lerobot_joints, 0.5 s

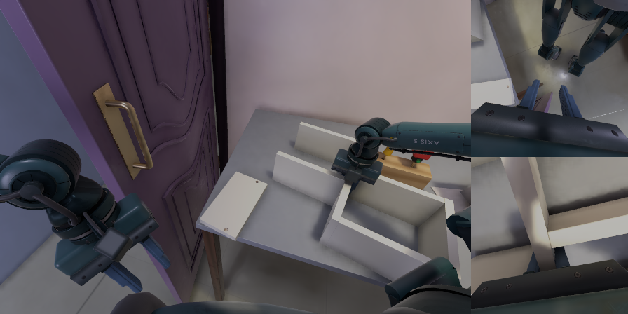R joints 86 82 -112 94 -95 63 69, 384 -499 64, 2 -3 -100, -82 -57 0, 18. L joints 102 35 -105 125 -69 63 -81, 285 43 213, -25 -27 -93, -31 93 -18, 40. Torso joints 404. Base. Head -22 42. Camera 108 -33 578, 69 -28 -67, -37 -93 0
{"right_j1.pos": 85.8, "right_j2.pos": 81.6, "right_j3.pos": -112.3, "right_j4.pos": 94.1, "right_j5.pos": -95.3, "right_j6.pos": 62.7, "right_j7.pos": 69.4, "right_grip.pos": 16, "left_j1.pos": 102.4, "left_j2.pos": 35.2, "left_j3.pos": -105.5, "left_j4.pos": 125.4, "left_j5.pos": -69.4, "left_j6.pos": 62.8, "left_j7.pos": -81.1, "left_grip.pos": 36, "t1.pos": 404.0, "forward.pos": 0.0, "left.pos": 0.0, "turn_left.pos": 0.0, "pan.pos": -21.9, "tilt.pos": 42.0}

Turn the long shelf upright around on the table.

{"right_j1.pos": 90.2, "right_j2.pos": 84.5, "right_j3.pos": -108.0, "right_j4.pos": 97.6, "right_j5.pos": -95.1, "right_j6.pos": 72.2, "right_j7.pos": 69.2, "right_grip.pos": 0, "left_j1.pos": 102.4, "left_j2.pos": 35.6, "left_j3.pos": -105.6, "left_j4.pos": 125.8, "left_j5.pos": -69.7, "left_j6.pos": 62.7, "left_j7.pos": -81.1, "left_grip.pos": 36, "t1.pos": 405.0, "forward.pos": 0.0, "left.pos": -0.1, "turn_left.pos": 0.0, "pan.pos": -21.9, "tilt.pos": 42.0}
